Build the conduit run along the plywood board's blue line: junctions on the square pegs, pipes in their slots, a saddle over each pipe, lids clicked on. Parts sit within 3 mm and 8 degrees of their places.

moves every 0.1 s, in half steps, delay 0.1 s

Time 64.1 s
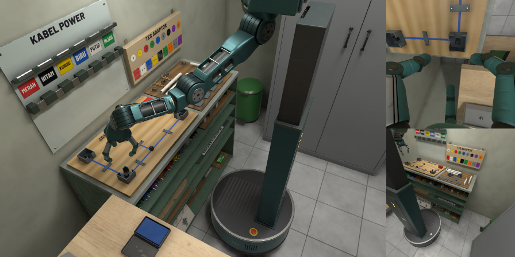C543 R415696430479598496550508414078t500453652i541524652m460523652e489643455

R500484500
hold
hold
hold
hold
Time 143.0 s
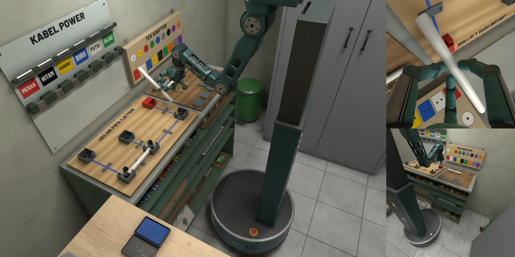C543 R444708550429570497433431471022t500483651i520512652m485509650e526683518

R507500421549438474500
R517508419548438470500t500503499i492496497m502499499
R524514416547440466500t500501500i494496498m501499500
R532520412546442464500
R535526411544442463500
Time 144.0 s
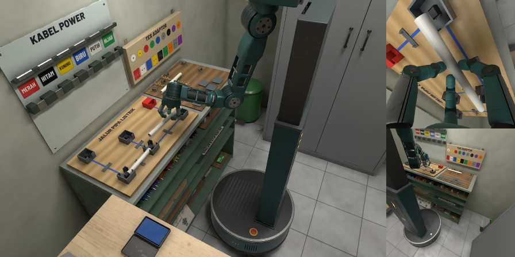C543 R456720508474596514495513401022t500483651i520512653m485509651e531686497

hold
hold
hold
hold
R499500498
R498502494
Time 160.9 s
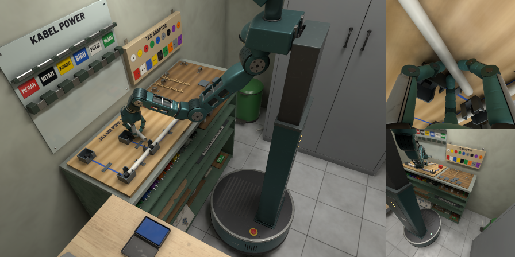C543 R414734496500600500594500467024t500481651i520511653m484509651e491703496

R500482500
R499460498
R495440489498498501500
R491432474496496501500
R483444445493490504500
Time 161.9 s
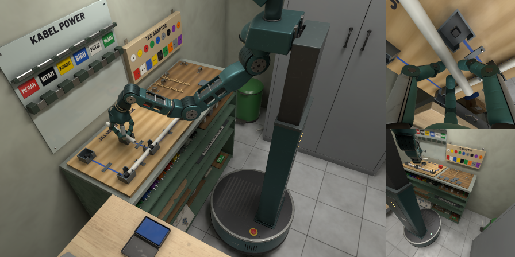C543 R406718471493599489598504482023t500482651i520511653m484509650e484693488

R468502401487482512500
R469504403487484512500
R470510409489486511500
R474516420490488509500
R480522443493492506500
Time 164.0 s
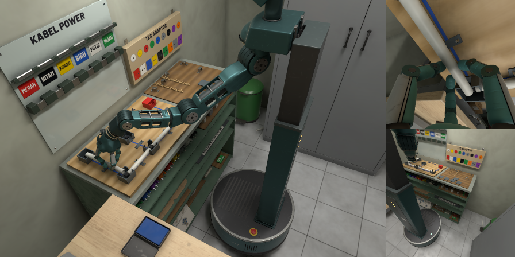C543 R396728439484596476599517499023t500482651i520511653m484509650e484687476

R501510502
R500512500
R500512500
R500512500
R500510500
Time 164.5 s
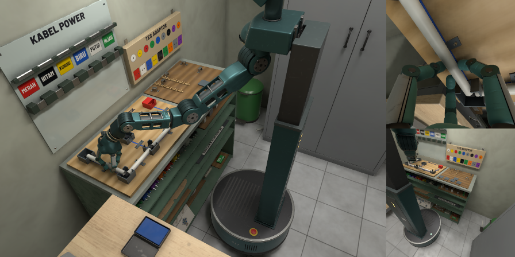C543 R396731439484596476599516499023t500482651i520511653m484509650e484687476

R500508500
hold
R500502500
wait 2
Rt500502499i493496497m503498499
Rt500501500i499499500m501500500
R500502500t500499500i501500500m499500500
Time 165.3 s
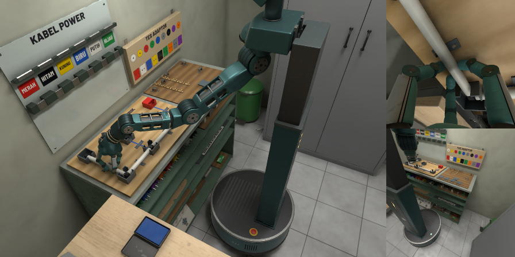C543 R396733439484596476599517499024t500481651i520512653m484509651e484688476

Rt500498500i501501500m499501500
Rt500498500i502501500m498501500
Rt500497500i503502500m497502500
Rt500491500i507504500m492505500
Rt500483500i514508500m484509501
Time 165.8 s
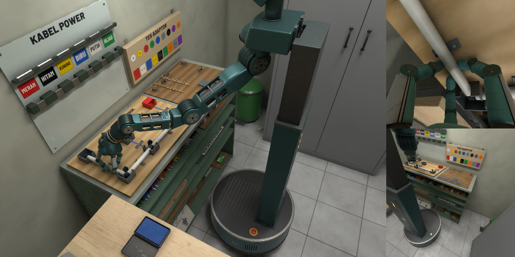C543 R396733439484596476599517499029t500478651i521512652m481511651e484688476

Rt500483501i519511500m483510501
Rt500490501i519511501m490506501
Ri518510501
Ri515509502
Ri514508502
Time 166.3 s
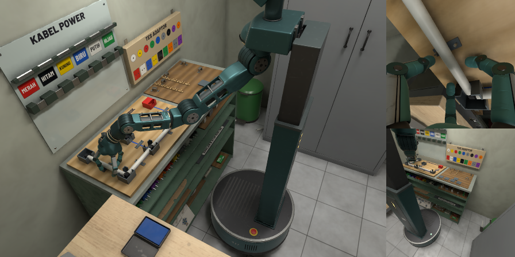C543 R396732438483596475599517499063t500460652i533519650m465520652e484687476

R501504504i514508502
R501496504i514508503
R501480504
R503454503500502500500
R505420505504506505500i500500501
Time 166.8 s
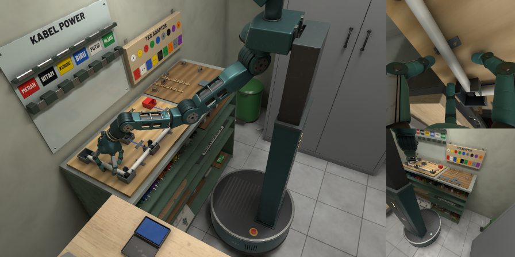C543 R396729439484596476599516499072t500460652i545526653m465520652e484687476

R516398512508510508500i491495500
R532388526516516512500i489494499
R547390543522522513500
R558402561526528511500
R565418575525532510500i498499500
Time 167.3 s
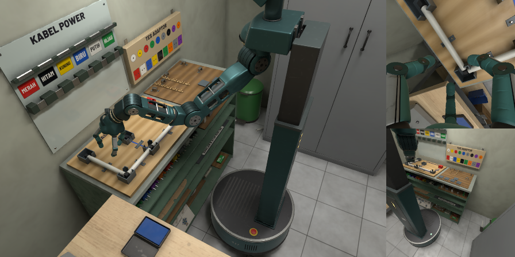C543 R403702446472596491596527488065t500460652i536521652m465520652e486688472

R567430585523536508500
R568442593518540505500
R568456602516542504500
R567464608511544503500
R566472610509546502500
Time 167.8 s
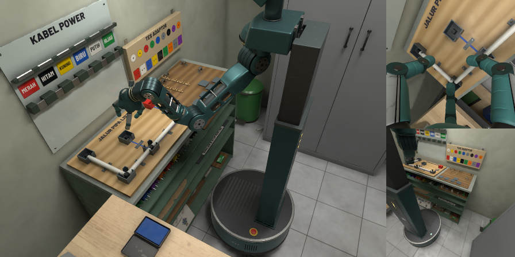C543 R421686471467593517584538462064t500460652i535520653m465520652e490693471

R565478613507548502500
R563484615505548503500
R563488615504548501500
R564492617504550501500
R564494617502550501500
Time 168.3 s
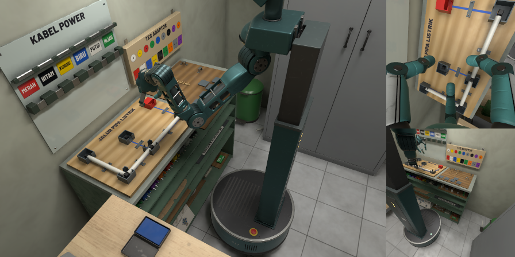C543 R438681501475591533560541431064t500460652i535520653m465520652e489696478

R567496614502550501500
R569496614502550501500
R573498613502550501500
R576498610504550501500
R580498607504550501500
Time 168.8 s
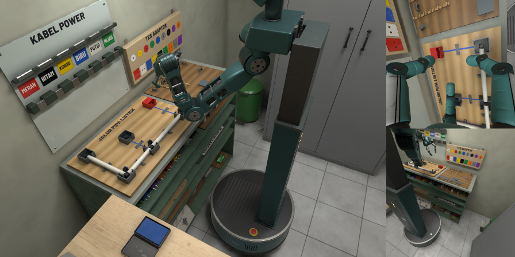C543 R457680531489590542523543413064t500460652i535520653m465520652e488698492

R583498604504550501500
R586498601504552501500
R589498598504552501500
R592496593504550501500
R595496588504548499500
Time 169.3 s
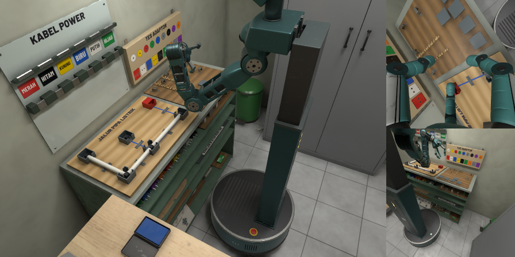C543 R480680558508589545481546413064t500460652i535520653m465520652e490700511

R600496584504548499500
R602496582504548499500
R605494579506548500500
R606492576506546498500
R606490574506542498500
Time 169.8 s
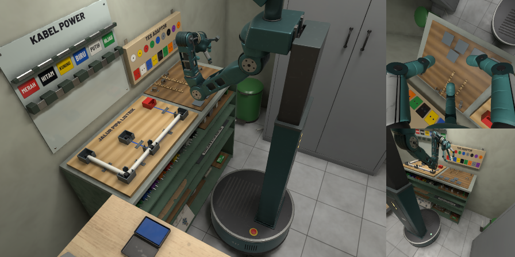C543 R508679580526588540445548431064t500460652i535520653m465520652e497700533

R605490572506540498500
R607490572506538498500
R609490571506536498500
R608490574506532500500
R605490579505528503500
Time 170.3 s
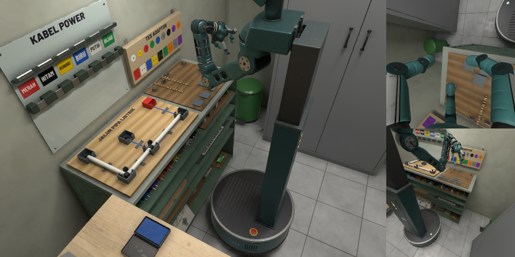C543 R537676599540586532425551457064t500460652i535520653m465520652e512698553

R602492582505522505500
R597496587505516505500
R592500593507512509500
R586506592507510510500
R577514584508506512500
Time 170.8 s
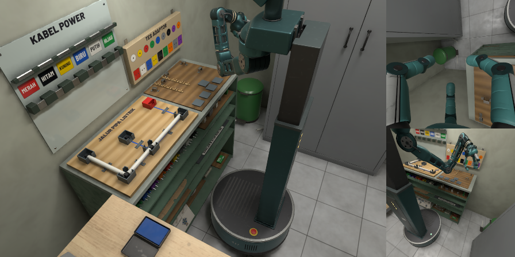C543 R561675620541587528417548472064t500460652i535520653m465520652e532692569

R564524572505504511500
R541530549501502510500
R520528528500500506500
R505516511
hold
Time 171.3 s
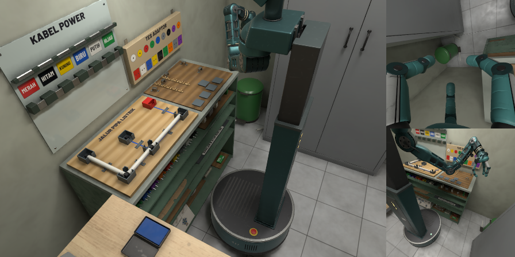C543 R576682636534590527412541477064t500460652i535520653m465520652e545687574

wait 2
R500500500
hold
R498500501
R496500499
R496498499 B500500499
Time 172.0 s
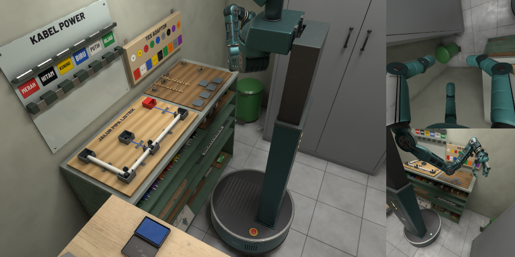C543 R576682636534590528412541476064t500460652i535520653m465520652e545688574

B500500498
hold
B500500497
R498500501500498500500 B500500497
R496500501 B500500496
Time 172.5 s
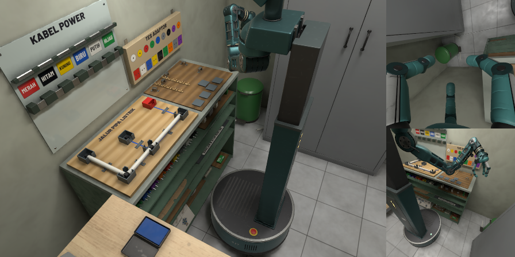C543 R576682636534590528412541477064t500460652i535520653m465520652e545688574

R494500500 B500500496
R492500500 B500500496
R492500500500498500500 B500500495
R492500500 B500500495
R491500498500498500500 B500500494
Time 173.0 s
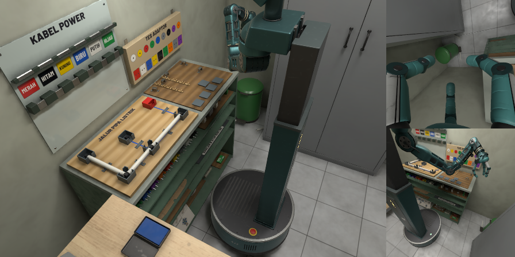C543 R576682636534590528412541477064t500460652i535520653m465520652e545688574

R489500499500498500500 B500500494
R487500499 B500500494
R488500501500498500500 B500500493
R488500501500496500500 B500500493
R488500501 B500500492
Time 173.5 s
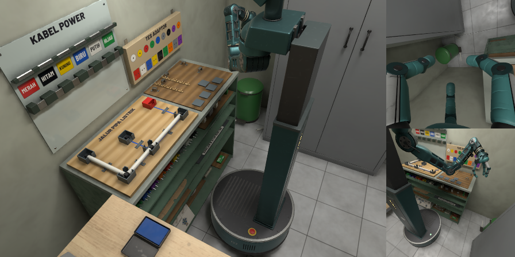C543 R577682636535590527412541477064t500460652i535520653m465520652e546688575

R485500500500498500500 B500500492
R484500500500498500500 B500500491
R484500500500496500500 B500500491
R484500500500496500500 B500500491
R482498501500496500500 B500500491
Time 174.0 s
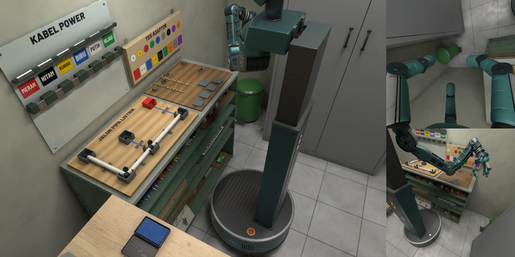C543 R577682636535590527412541478064t500460652i535520653m465520652e546688575

R481498499501496502500 B500500490
R481500499501496502500 B500500489
R480502502500496500500 B500500489
R478500502500496500500 B500500489
R477500500500496500500 B500500488
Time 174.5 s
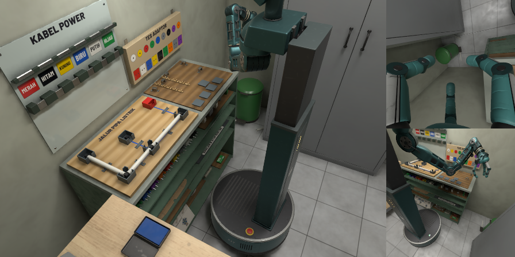C543 R578682636534590528411541478064t500460652i535520653m465520652e546689575

R477498500500496500500 B500500487
R477500500500496500500 B500500487
R477500500500494500500 B500500487
R473500501500494500500 B500500487
R471500502500494500500 B500500486
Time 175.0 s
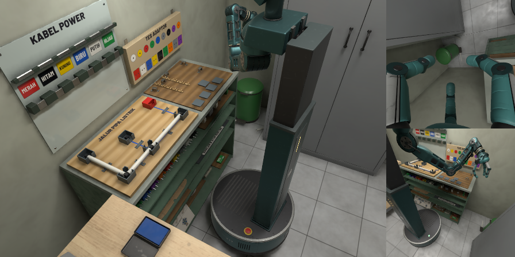C543 R578682636534590527411541478064t500460652i535520653m465520652e547689576

R471500502500494500500 B500500486
R473500501500494500500 B500500485
R473500501 B500500485
R473500499498496501500 B500500485
R469500500498494501500 B500500485
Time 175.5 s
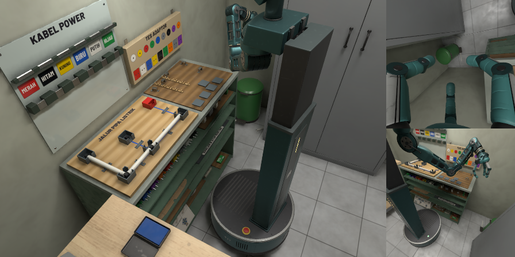C543 R579682636535590527411541479064t500460652i535520653m465520652e547690576

R467498501500492500500 B500500484
R469498500500492500500 B500500483
R469500502500494500500 B500500483
R469500502500494500500 B500500483
R467500501500494500500 B500500483
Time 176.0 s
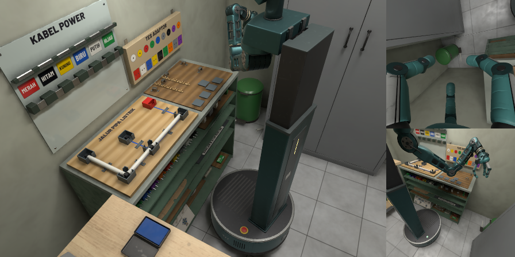C543 R579682636535590527411541478064t500460652i535520653m465520652e548690577

R465500499500492500500 B500500482
R463500502500492500500 B500500482
R463500502500494500500 B500500481
R463500502500494500500 B500500481
R463500502501492502500 B500500481
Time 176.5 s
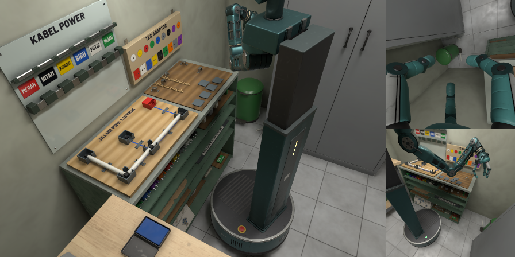C543 R579682636535590527411541479064t500460652i535520653m465520652e548690578

R463500502501492502500 B500500481
R461500501500492500500 B500500481
R461500501500492500500 B500500480
R459500501500492500500 B500500480
R461500502500492500500 B500500479
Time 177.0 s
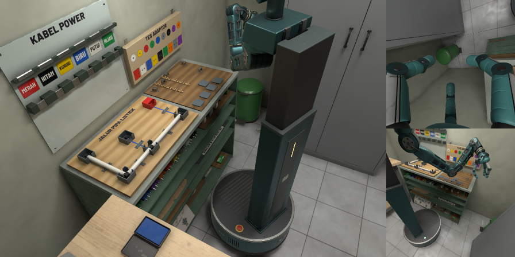C543 R579682636535590527411541479064t500460652i535520653m465520652e549691578

R461500502500492500500 B500500479
R461500501500492500500 B500500479
R459500501500492500500 B500500479
R457500502500492500500 B500500478
R455500502500492500500 B500500478
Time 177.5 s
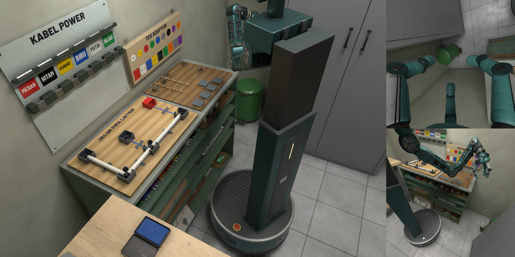C543 R580682636535590527411541479064t500460652i535520653m465520652e549691579

R455500502500490500500 B500500478
R457500502500490500500 B500500478
R457500502500492500500 B500500477
R455500502500492500500 B500500477
R455500502500490500500 B500500477
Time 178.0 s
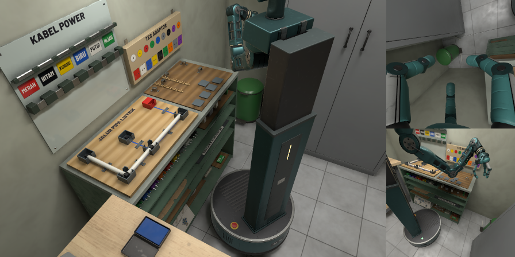C543 R580682636535590527411541479064t500460652i535520653m465520652e550691579

R452500501501490502500 B500500477
R452498501501490502500 B500500477
R455498502500490500500 B500500476
R455500502500490500500 B500500476
R453500503500492500500 B500500476
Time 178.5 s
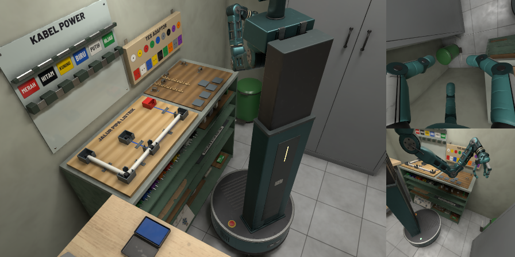C543 R580682636535590527411541479064t500460652i535520653m465520652e550692580

R451500503500492500500 B500500476
R451500501498490501500 B500500475
R451500501498490501500 B500500475
R451500501500490500500 B500500475
R451500501500490500500 B500500475
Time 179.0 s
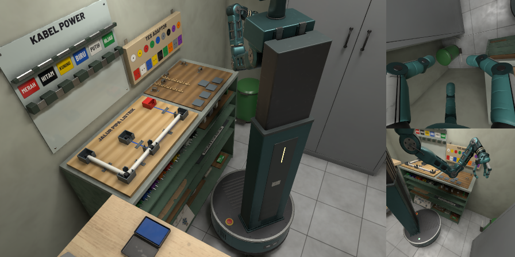C543 R580682636535590526411541479064t500460652i535520653m465520652e551691580

R451500501500490500500 B500500475
R449500504500490500500 B500500475
R449500504501490502500 B500500475
R449500502501490502500 B500500475
R451500501500490500500 B500500475
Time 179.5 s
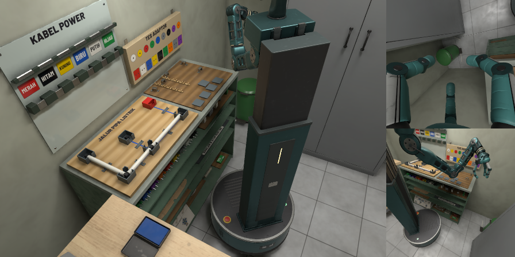C543 R580682636535590526411541479064t500460652i535520653m465520652e552692581

R451500501500488500500 B500500474
R449500502500488500500 B500500474
R449500502500490500500 B500500474
R449500502500490500500 B500500474
R449500502500490500500 B500500474
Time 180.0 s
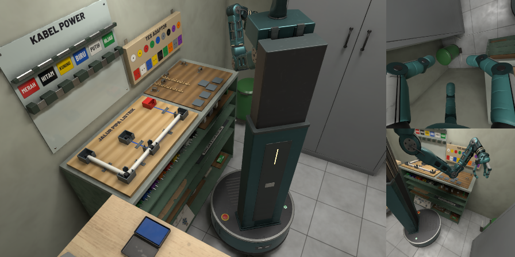C543 R580682636535590527411541479064t500460652i535520653m465520652e552692581

R447500502500490500500 B500500474
R447500502500490500500 B500500474
R447500502500488500500 B500500474
R449500502500488500500 B500500474
R449500502501490502500 B500500474
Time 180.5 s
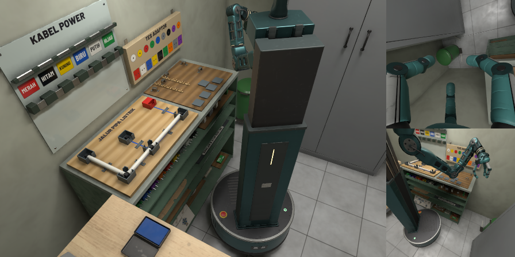C543 R580682636535590527411541479064t500460652i535520653m465520652e553692581

R449500502501490502500 B500500473
R447500502500490500500 B500500473
R447500502500490500500 B500500474
R447498502500490500500 B500500474
R447500502500488500500 B500500474
